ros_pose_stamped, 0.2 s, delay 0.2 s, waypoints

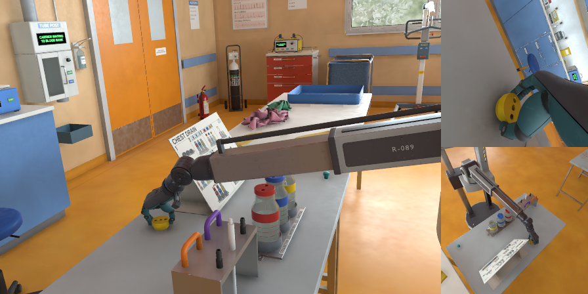R 913 213 785, 16 -30 -94, 89 45 1, 51, tips 15 13 122, 24 79 123, 6 79 123, -8 30 75, -17 31 67. Base. Camera 73 1001 1374, 56 -77 -30, -82 -57 -6
pose: {position: {x: 0.9128, y: 0.2131, z: 0.7849}, orientation: {x: 0.516, y: 0.838, z: -0.089, w: 0.151}}
gripper: {position: 0.0511}
thumb: {thumb_x: 0.0155, thumb_y: 0.0128, thumb_z: 0.1222}
index: {index_x: 0.0236, index_y: 0.0792, index_z: 0.1231}
middle: {middle_x: 0.0064, middle_y: 0.0785, middle_z: 0.1230}
ring: {ring_x: -0.0082, ring_y: 0.0304, ring_z: 0.0751}
little: {little_x: -0.0172, little_y: 0.0312, little_z: 0.0669}
base: {forward: 0.0000, left: 0.0000, turn_left: 0.000}

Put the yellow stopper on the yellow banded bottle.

pose: {position: {x: 0.8560, y: 0.1795, z: 0.8470}, orientation: {x: 0.435, y: 0.883, z: -0.075, w: 0.160}}
gripper: {position: 0.0358}
thumb: {thumb_x: 0.0164, thumb_y: 0.0307, thumb_z: 0.1192}
index: {index_x: 0.0227, index_y: 0.0677, index_z: 0.1220}
middle: {middle_x: 0.0063, middle_y: 0.0676, middle_z: 0.1200}
ring: {ring_x: -0.0079, ring_y: 0.0282, ring_z: 0.0668}
little: {little_x: -0.0155, little_y: 0.0299, little_z: 0.0588}
